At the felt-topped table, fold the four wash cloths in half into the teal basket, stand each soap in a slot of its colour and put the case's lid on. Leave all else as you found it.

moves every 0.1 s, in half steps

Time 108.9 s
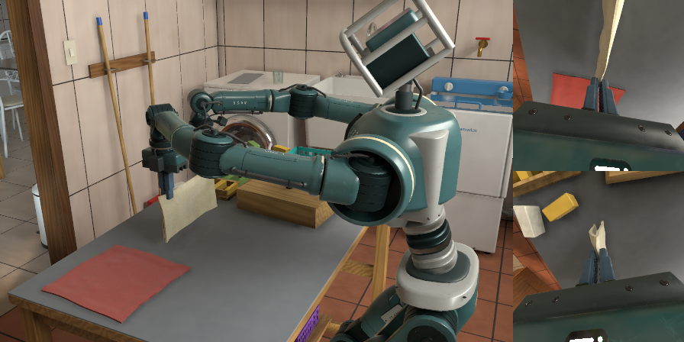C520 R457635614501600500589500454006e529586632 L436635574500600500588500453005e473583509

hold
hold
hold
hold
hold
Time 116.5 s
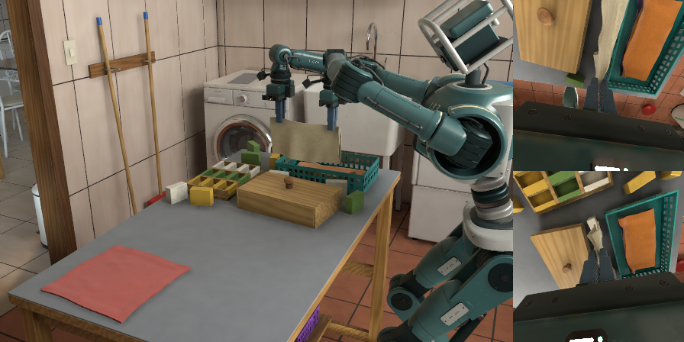C520 R517614679500600500550500587006e586577701 L555614656499600500550500587004e556562581

B486466510
B486468510
B487469509
B488471508
B489473508
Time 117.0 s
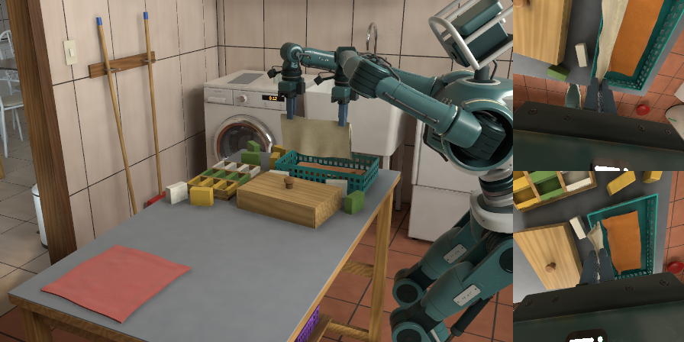C520 R526614689500600500547500588006e594577714 L565614668499600500547500589004e569562593

B489475508
B490478507
B492480506
B493483505
B494485504
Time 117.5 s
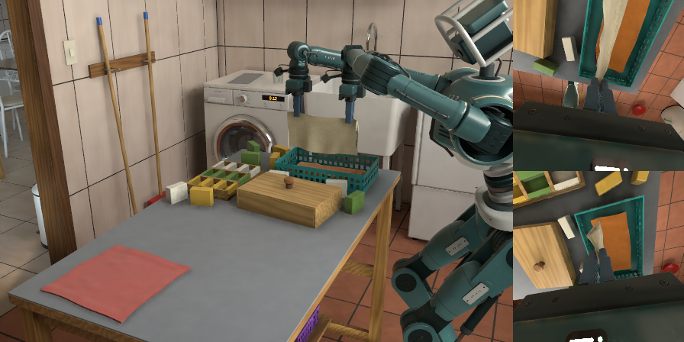C520 R532614696500600500545500589006e599577723 L572614676499600500544500590004e577562601

B495488504
B496491503
B497493502
hold
hold
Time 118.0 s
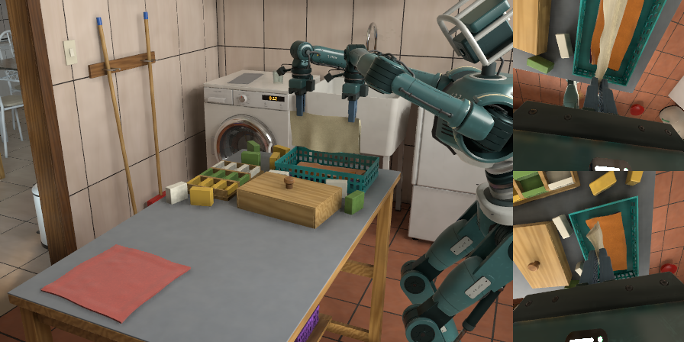C520 R534614699500600500544500590006e601577726 L574614679499600500543500590004e581562604

hold
hold
hold
hold
hold
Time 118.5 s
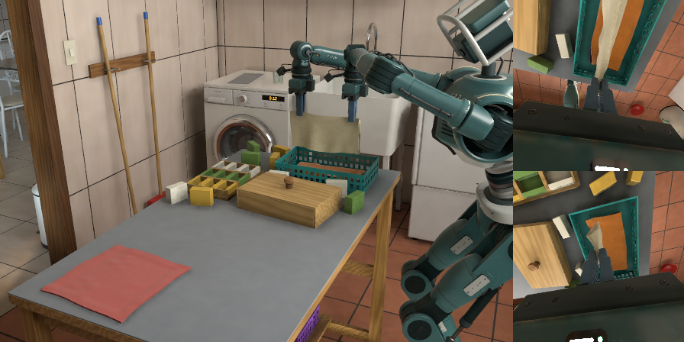C520 R534614699500600500544500590006e601577726 L574614679499600500543500590004e581562604

hold
hold
hold
hold
hold
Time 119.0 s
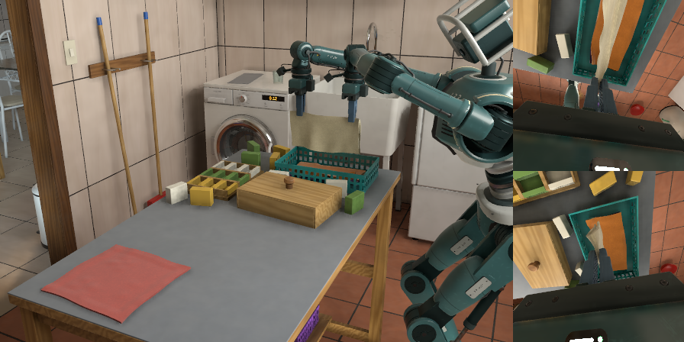C520 R534614699500600500544500590006e601577726 L574614679499600500543500590004e581562604

R504502507 L504500507
R510502515 L510502515
R514504526 L515506524
R517508530 L518508529
R519514533 L519512533
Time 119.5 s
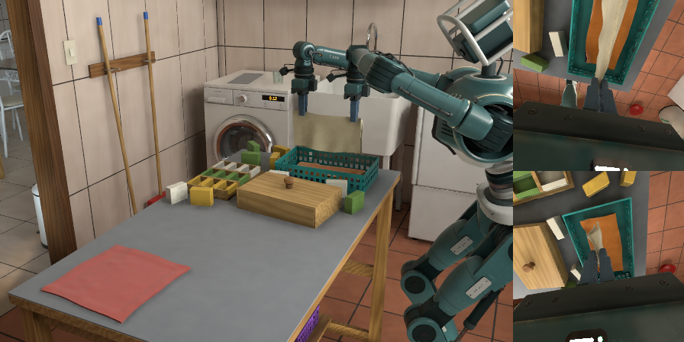C520 R536614703500600500544500590006e604578732 L577615683499600500543500590004e582562609

R520516535 L519514533500500500500
R519518533 L519518533
R517520530 L517520530
R515524528 L514522526
R513526525 L513524525501500497500
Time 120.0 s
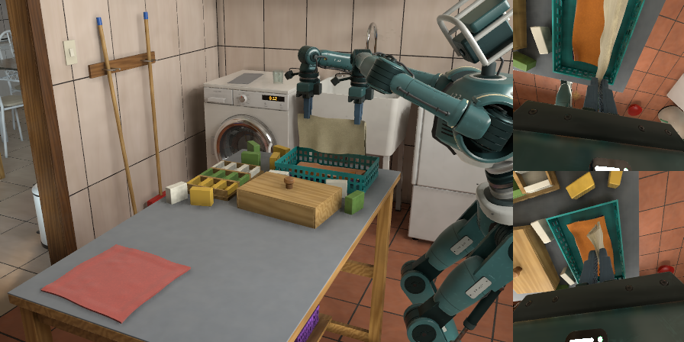C520 R541619711500600500544500590006e609581741 L582619691499600500544500590004e584565617

R512530523 L512528523
R508532521 L510532520500500500500
R506534517 L508534516
R507532515 L507534515
R505526511 L505528508
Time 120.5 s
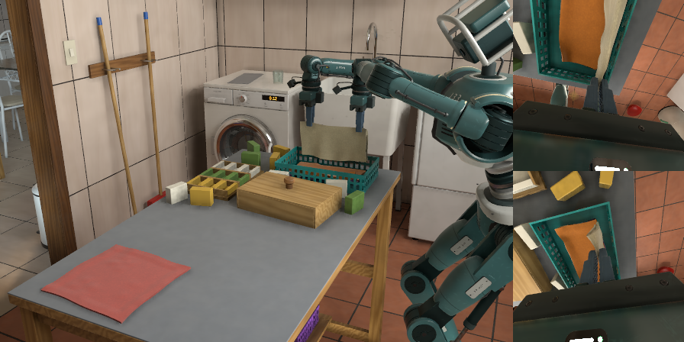C520 R544629717500600500544500590006e613585747 L585629697500600500544500590004e585570623

R503520505 L503520505
L502510503
R500502500500502500500
hold
hold
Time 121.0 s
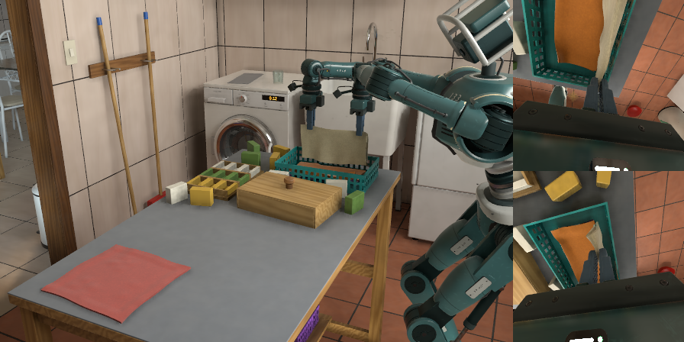C520 R545631718500600500545500589006e613587747 L585631698500600500544500590004e585571623

hold
hold
hold
hold
hold
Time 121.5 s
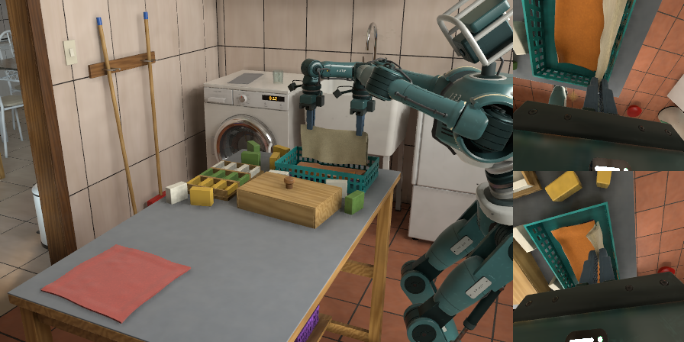C520 R545631718500600500545500589006e613586747 L585631698500600500544500590004e585571623

hold
hold
hold
R498506501 L500506500
R498512501 L499512498
R499518498 L501516497
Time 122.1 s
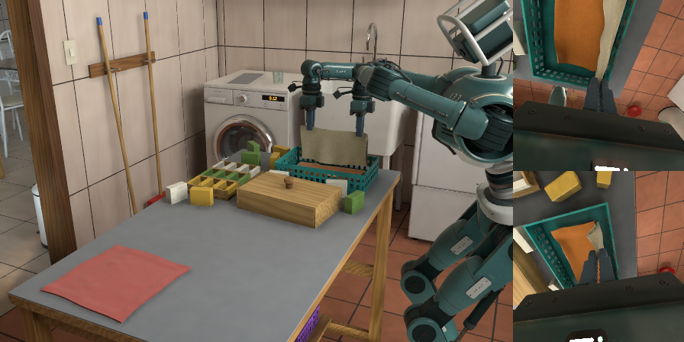C520 R545633718500600500545500589006e613587747 L585633698500600500544500590004e585572623

R499520498500498500500 L500520496500500500500
R498522497 L500522496
R497522495 L497522492
R494520490 L495518489502500499500
R491516486502500499500 L493516485503500498500
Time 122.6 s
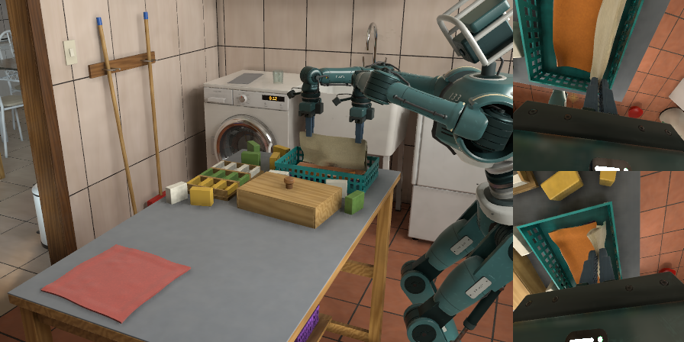C520 R544638717500600500544500590006e612590747 L584638696500600500545500590005e583574622

R491514482503500498500 L490514480
R491512478503500498500 L491512478502500499500
R489512476504500500500 L491512478503500498500
R489512479504500500500 L491512478503500498500
R490514480504500500500 L492514479505500497500
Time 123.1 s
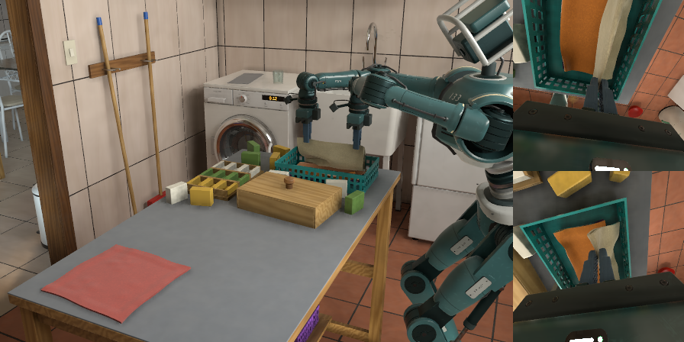C520 R541642711502600503544496590006e608591741 L581642691501600503545497589005e579575615

R491514482506500498500 L491514482505500497500
R491514482505500497500 L491514482505498497500
R491514482505500497500 L493514481507498496500
R491514482506500498500 L493514481507500496500
R491514482506500498500 L491514482505500497500
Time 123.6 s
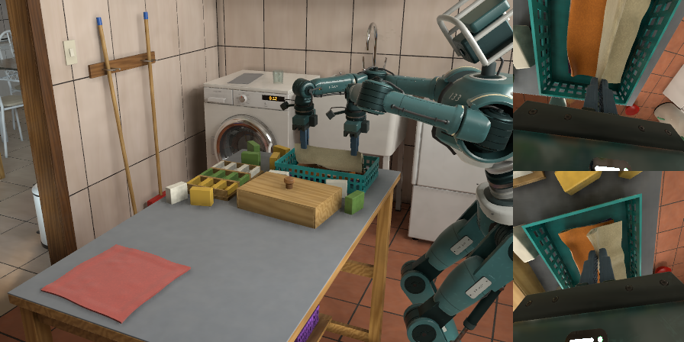C520 R539645706504600508544491589006e603592735 L579645686504600508544491589004e576578607

R491514482508500497500 L492516484505500497500
R492516484508500497500 L492516484508500497500
R492516484506500498500 L491516482508500497500
R492516484505500497500 L492516484507500496500
R491516482507500496500 L494516483507500496500
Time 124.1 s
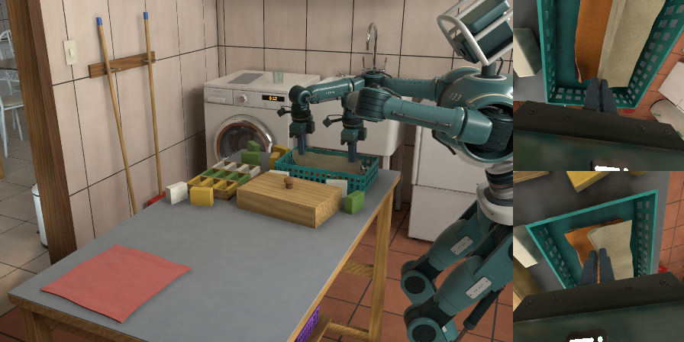C520 R536650701507599514544484588006e599593727 L577650681507599515544484588004e573581599

R491516482508500497500 L492516484507500496500
R492516484508500497500 L492518484508500497500
R491518486508500497500 L493518485508500497500
R493518485506500498500 L493518485505500497500
R493520485506500498500 L493520485505500497500
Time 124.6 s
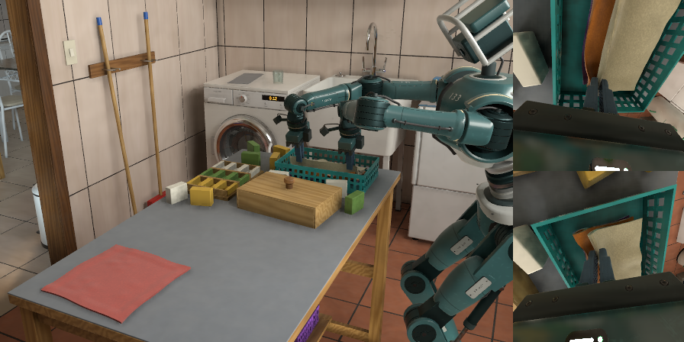C520 R534655697510597521543477587006e596596717 L574655677510597521544477587004e571585592

R493520488 L494520487505500497500
R494520487503498498500 L494520487505500497500
R495518489505498497500 L494518487505500497500
R495516489506500498500 L495518489
R495514492 L497514492503500498500
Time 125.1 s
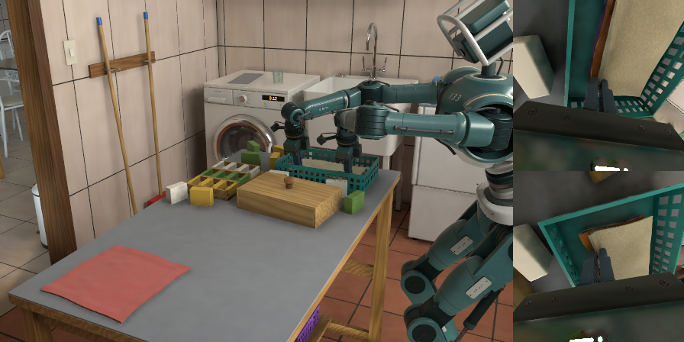C520 R533660694513596525542472586006e594599709 L573660673513596525543472586005e570589587

R497510495502500499500 L500510496
L499504498
R500502500
hold
hold
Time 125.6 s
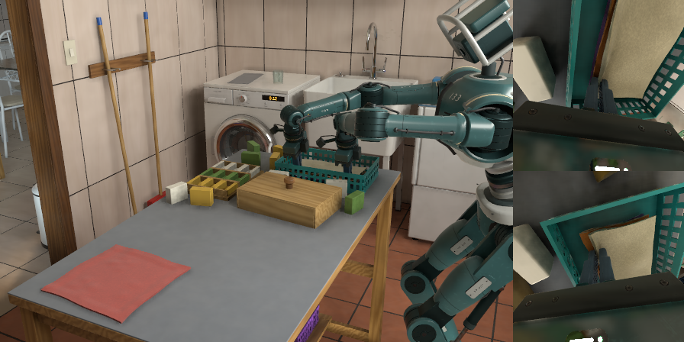C520 R532662693513596526542471586006e594600707 L572661673513596526543471586005e570590586

R498500501500500500516 L500500500500500500518
hold
hold
hold
hold
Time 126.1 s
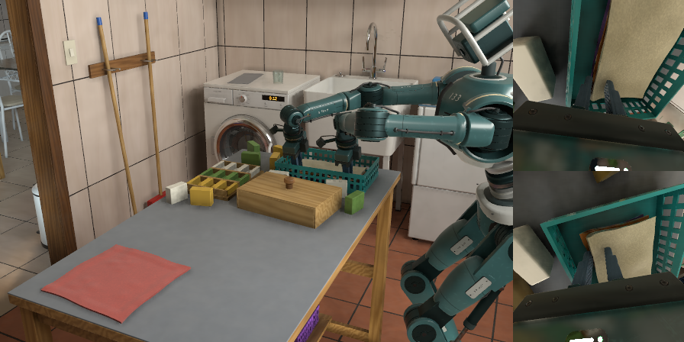C520 R532662693513596526542471586022e594600707 L572661673513596526543471586023e570590586

hold
R501494497497500502500 L499496498498500501500
R500488496495500503500 L498490497495500503500
R497482495492500505500 L498482497492498505500
R497476495487500506504 L498476497488498507503
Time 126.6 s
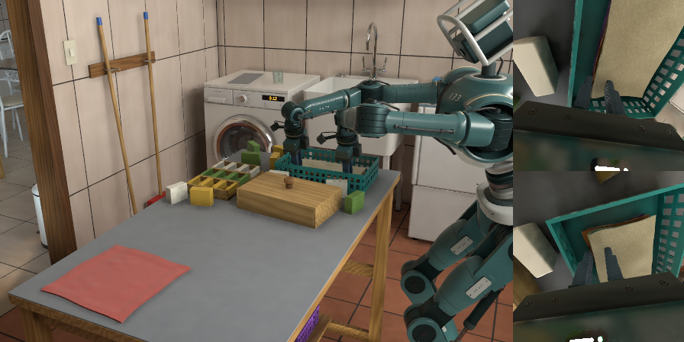C520 R532659692510597521543477587022e594598710 L572659672510597522543476587024e570588587

R500468496485500507500 L498470497485500507500
R501464497485502507500 L499464498485500507503
R500460500485500507503 L501460502485500507500
R501458502485500507508 L502456503485500507505
R502456503487500506500 L503456505487500506500
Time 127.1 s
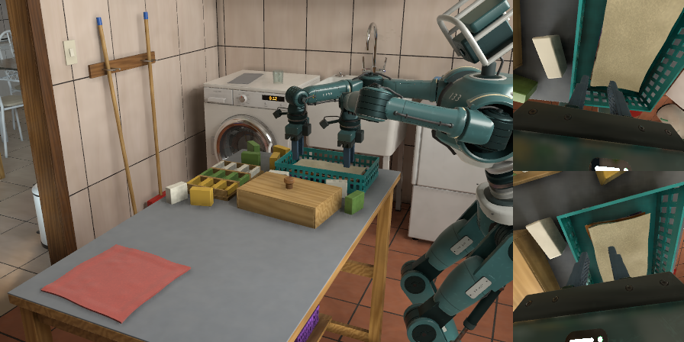C520 R532648692503600508544492589034e597594720 L572648672503600508544491589034e572579593

R502456506489500505507 L503456505489500505507
R502456506492500503500 L503458505492500503500
R504458507494500502506 L503458508494500502506
R504460507494500502500 L502460506495500503500e511470514
R503466508497500502503 L503464505497500502503
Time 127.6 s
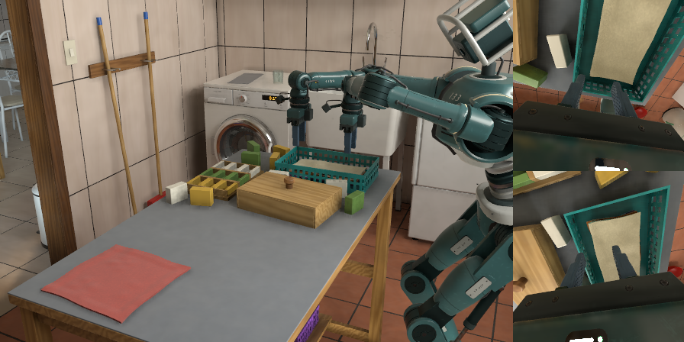C520 R533636694500600501544499590050e599589726 L573636674500600502544498590050e575571598

R503474505498500501500 L502472506497500502500
R502482503 L500482504
R501490502 L501492502
L500498500
R500500500 L500500500
hold
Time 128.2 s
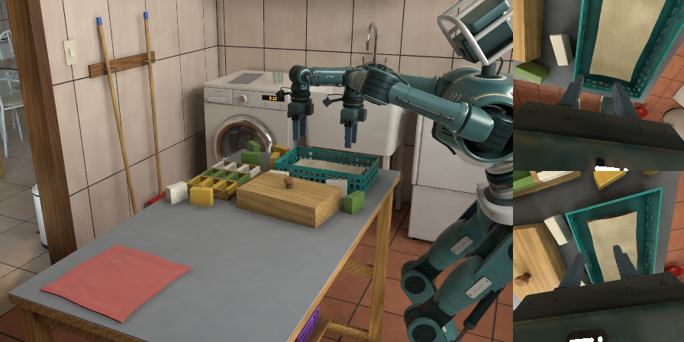C520 R533633694500600500544500590050e600587727 L573633674500600501544500590050e576569600

L499500498500502500500
R500500500498506501500 L495500492500506500500
R501500497498512501500 L490500480500512500500
R501500494500518500500 L482500469500518500500
R502500492500524500500 L476500458500524500500
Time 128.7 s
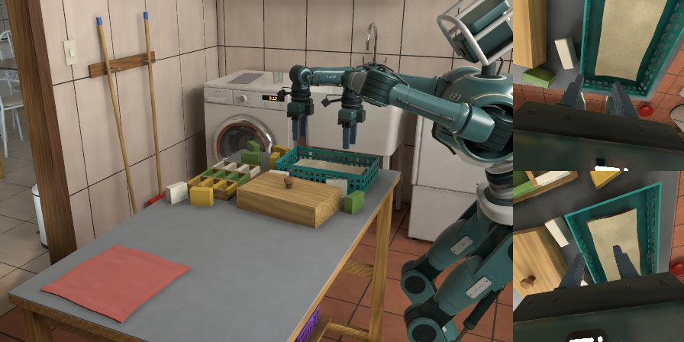C520 R533633694500600500552500586050e600587727 L571633671500600501552500586050e575569596

R502500492500528500500 L470500453500528500500
R501500490500532500500 L469500451500532500500
R501500487500532500500 L466500450500532500500
R501500487500532500500 L465500451498532501500
R503500486500532500500 L464500454497532499500
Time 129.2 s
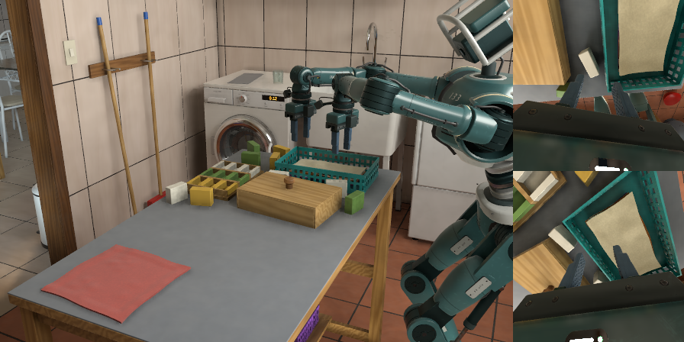C520 R534633691500600500574500567050e600587726 L562633657500600501574500567050e574572583

R503500486500532500500 L463500457499532498500
R502500485500532500500 L462500458500532500500
R502500485500532500500 L462500458500534500500
R502500485500532500500 L463500460500534500500
R502500485498532501500 L462500462500532500500
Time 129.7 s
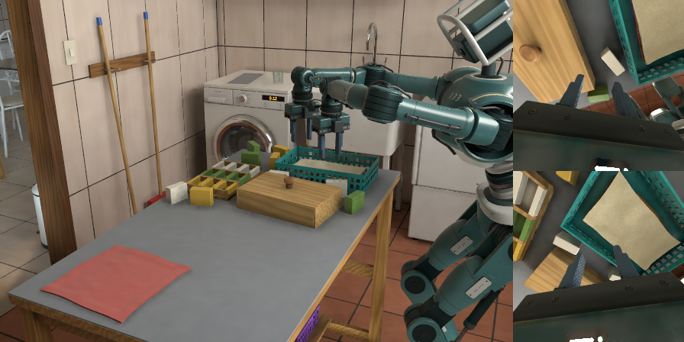C520 R534633687500600500591500541050e599586724 L551633646500600500591500540050e573575574

R501500483498532501500 L461500465498532501500
R501502483500532500500 L461500468498532501500
R502502480500534500500 L459500469500532500500
R502500480500534500500 L457500470500532500500
R502500477500532500500 L456500471500532500500
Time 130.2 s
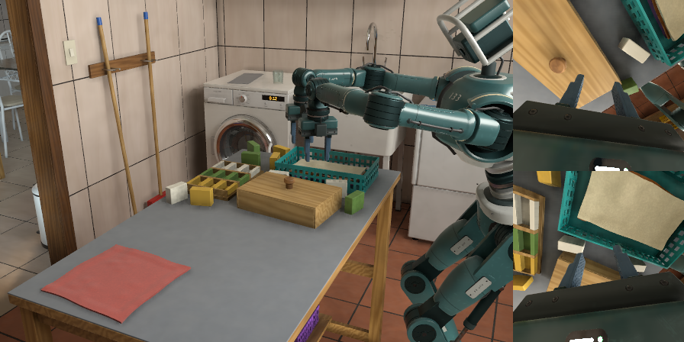C520 R535633682499600500599501510050e598586722 L540633637500600500599500511050e573577570

R501500476500532500500 L453500475501534502500
R501500476500532500500 L452500476501534502500
R502500473500532500500 L452500476500532500500
R502500473500532500500 L452502481500532500500
R502500473500532500500 L450502482500532500500
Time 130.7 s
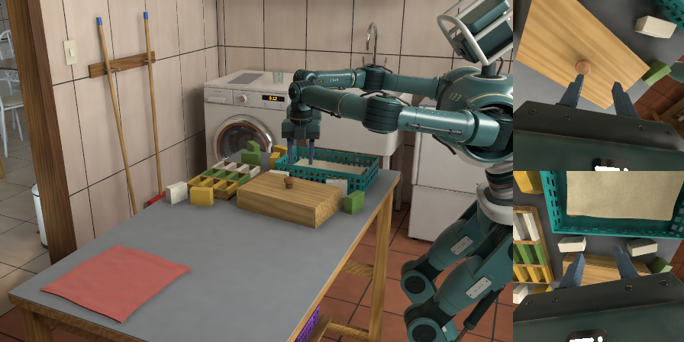C520 R535633674499600500598501480050e597586717 L527633631500600500598500480050e573580571

R500500474500530500500 L453500485498530501500
R501500476500526500500 L458498489498526501500
R500500481500520500500 L467500493500520500500
R501500487500514500500 L477500493501516502500
R500500493 L488500496
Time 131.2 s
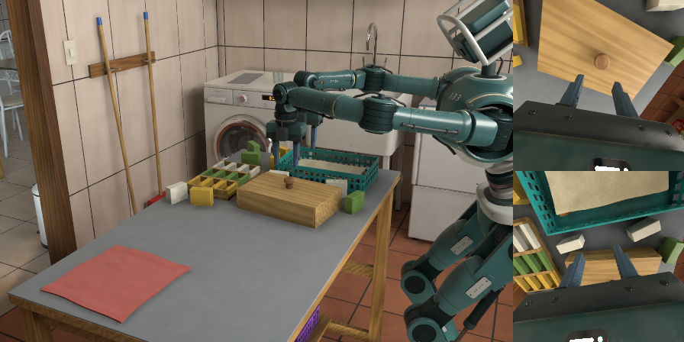C520 R535633669500600500591500459050e595586713 L517633628501600500591499460050e572582577

R501498497
L500500500500500500500
hold
L500500500
B501502500
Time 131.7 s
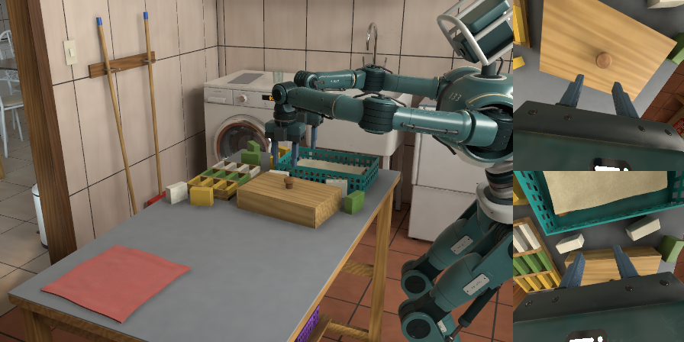C520 R535633668500600500591500458050e595586713 L516633627500600500590500457050e572582577

B502504500
B503507499
B505510499
B506512499
B508515499
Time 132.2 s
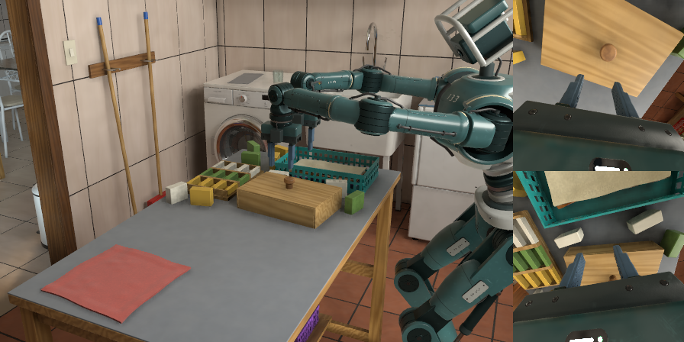C520 R532633664500600500591500458050e593586709 L513633624500600500590500457050e568582573

B509518499
B510520498
B511522498
B512525498
B513527498
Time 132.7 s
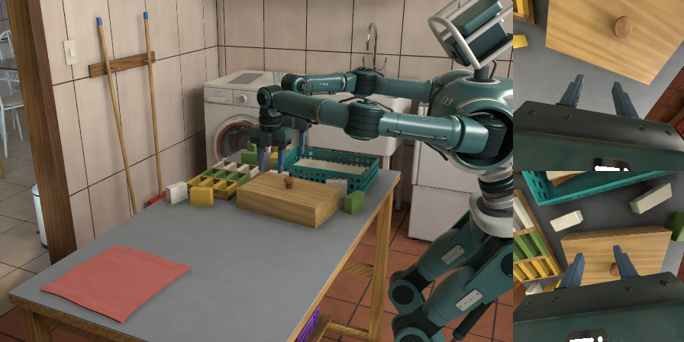C520 R525633656500600500590500457050e585586700 L505633615500600500590500457050e560582564

B515529498
B516530498
B516532497
B517534497
B518536497
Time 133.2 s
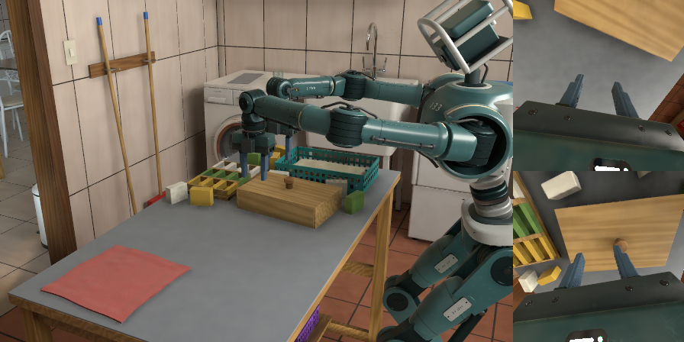C520 R511633641500600500590500456050e574586685 L492633600500600500590500456050e547582550

B518537497
B518537497
B519538497
B520538497
B520539497
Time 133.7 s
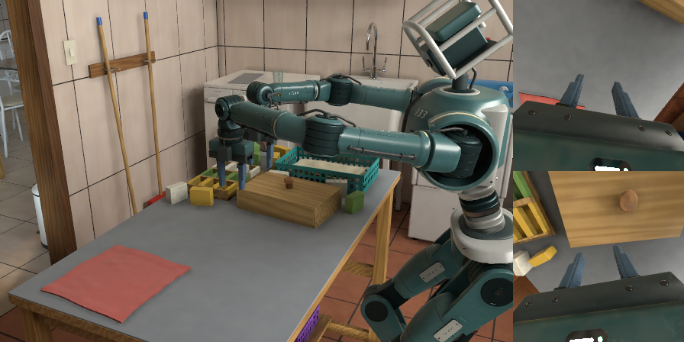C520 R497633624500600500589500455050e560586668 L477633584500600500589500455050e532582533

B520540497
B519539497
B519539497
B519539497
B519538497
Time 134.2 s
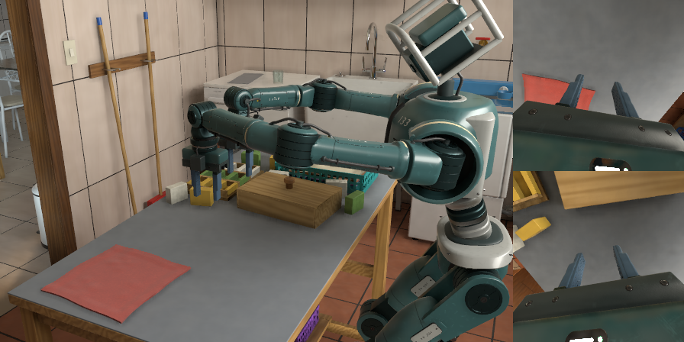C520 R482633607500600500589500454050e545586650 L461633567500600500589500454050e516582516

B519537497
B518536497
B517535497
B517533497
B516532498
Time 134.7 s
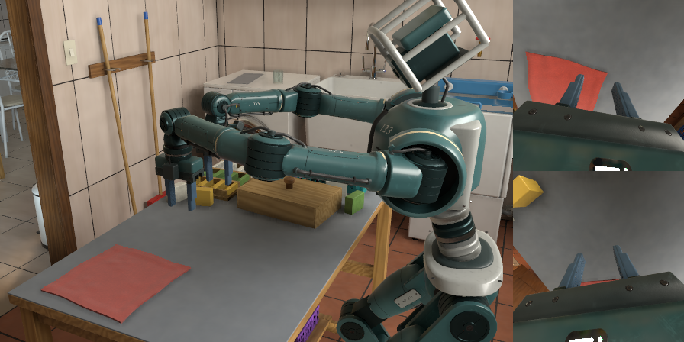C520 R469633594500600500588500453050e532586635 L448633554500600500588500453050e501582500

B515530498
B514529498
B513526498
B512524498
B511522498
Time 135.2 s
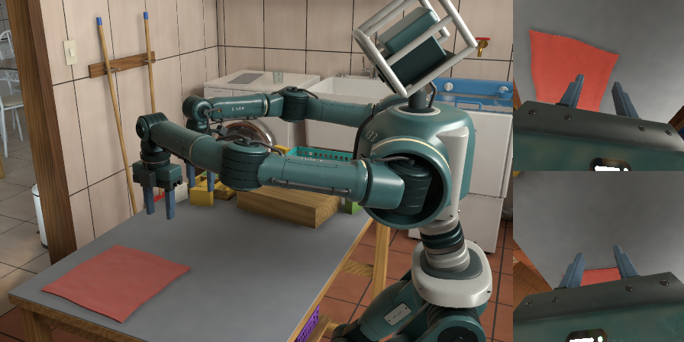C520 R458633581500600500588500453050e521586622 L436633541500600500588500452050e489582488

B510520498
B509517499
B507514499
B506512499
B505509499
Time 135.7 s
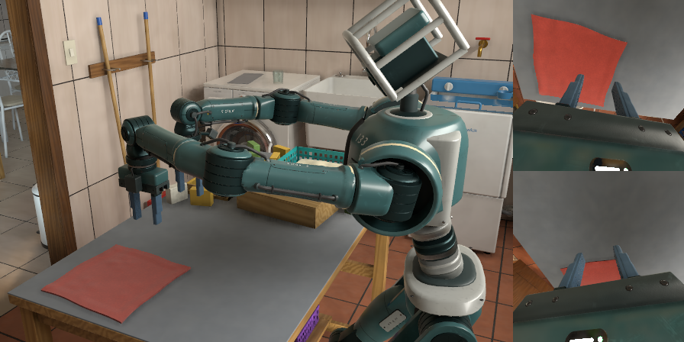C520 R452633575500600500588500452050e515586615 L431633536500600500587500452050e482582481

B503506499
B501503500
hold
R500500500 B501501500
hold
